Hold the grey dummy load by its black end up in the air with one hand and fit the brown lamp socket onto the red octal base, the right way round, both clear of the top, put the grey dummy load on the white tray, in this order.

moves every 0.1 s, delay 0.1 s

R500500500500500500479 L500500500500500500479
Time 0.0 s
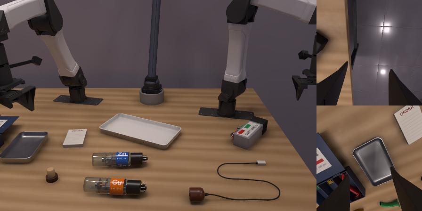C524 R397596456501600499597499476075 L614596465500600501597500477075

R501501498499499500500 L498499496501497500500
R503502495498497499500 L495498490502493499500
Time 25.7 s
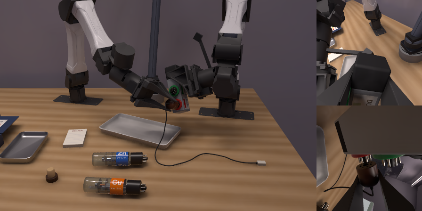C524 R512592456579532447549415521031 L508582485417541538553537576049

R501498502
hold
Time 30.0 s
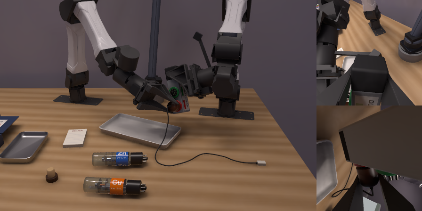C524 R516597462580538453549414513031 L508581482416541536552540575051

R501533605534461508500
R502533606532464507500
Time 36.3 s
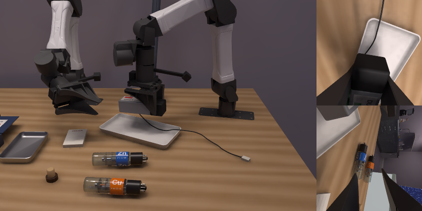C524 R455596457567533434536407490044 L497610465502600500459501409049

L486521480
hold
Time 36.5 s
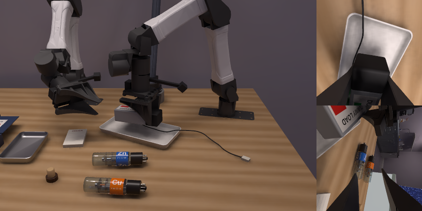C524 R455596457567533434536407490044 L496613461501600500456501410049

hold
hold
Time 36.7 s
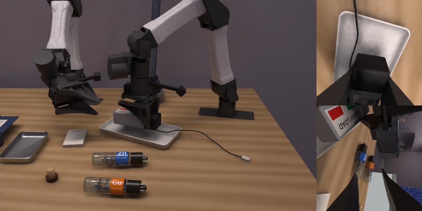C524 R455596457567533434536407490044 L495614460500600500454500411049

L495504498502501502500
L496508497503501502500
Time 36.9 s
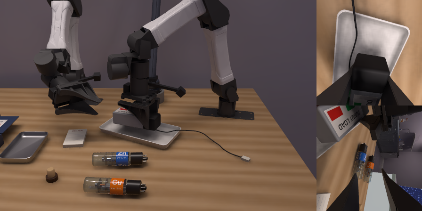C524 R455596457567533434536407490044 L495615460500600500454500411049

L496513496504501503500
L496517495505501503500
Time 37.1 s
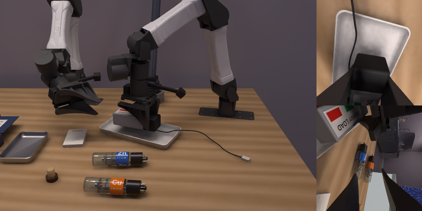C524 R455596457567533434536407490044 L495616459500600501454501411049

L496519496
L495519497504501503500
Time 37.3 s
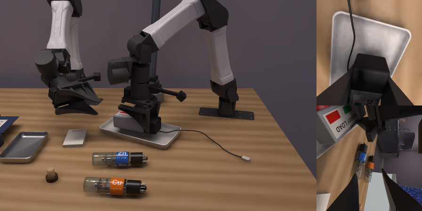C524 R455596457567533434536407490044 L495619459500600504455504411049

L494515499
L494512500
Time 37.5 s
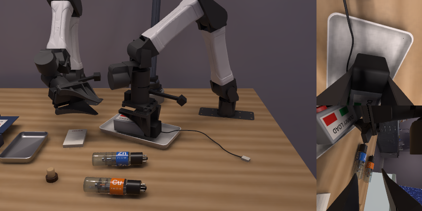C524 R455596457567533434536407490044 L495621458500600505454505411049

hold
hold
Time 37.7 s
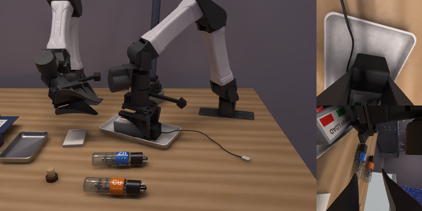C524 R455596457567533434536407490044 L495622458500600505454505411049

hold
L497500500501501501511
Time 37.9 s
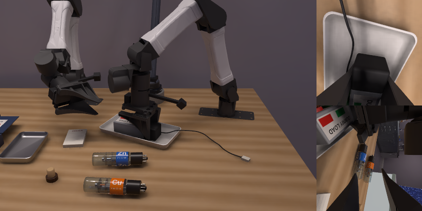C524 R455596457567533434536407490044 L495622458500600505454505411049

L499498500
L499493500
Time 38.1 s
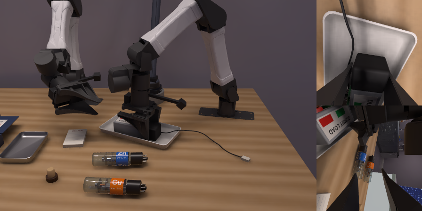C524 R455596457567533434536407490044 L495622458499600505454504411060

L500487500501501500500
L500476500
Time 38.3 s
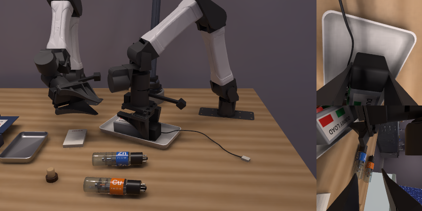C524 R455596457567533434536407490044 L494621458499600505454504411060

L500464500
L503452501
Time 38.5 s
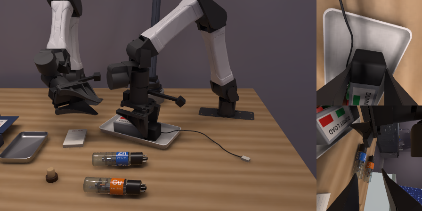C524 R455596457567533434536407490044 L493617457498600505454503411060

L506445503
L509448505
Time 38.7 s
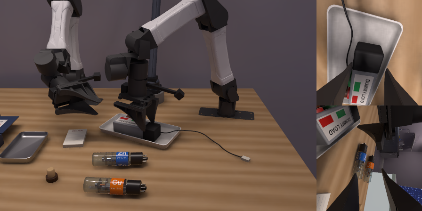C524 R455596457567533434536407490044 L492610456496600504454501411060

L512456507
L513471508
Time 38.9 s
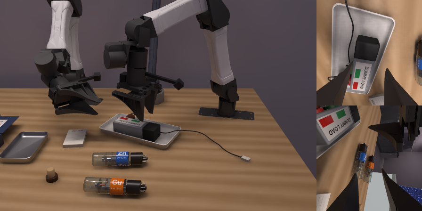C524 R455596457567533434536407490044 L492602456496600503454501411060

hold
hold
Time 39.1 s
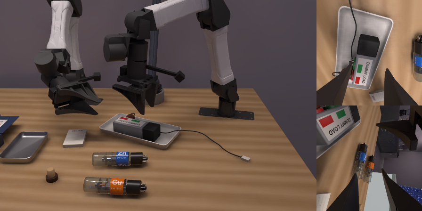C524 R455596457567533434536407490044 L493599457498600504454503411060

hold
hold
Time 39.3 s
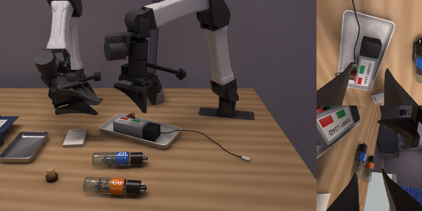C524 R455596457567533434536407490044 L495599458499600505454505411060

hold
hold
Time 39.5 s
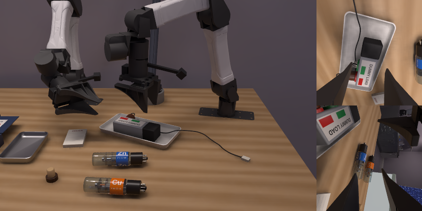C524 R455596457567533434536407490044 L495599458500600506454505411060

hold
hold
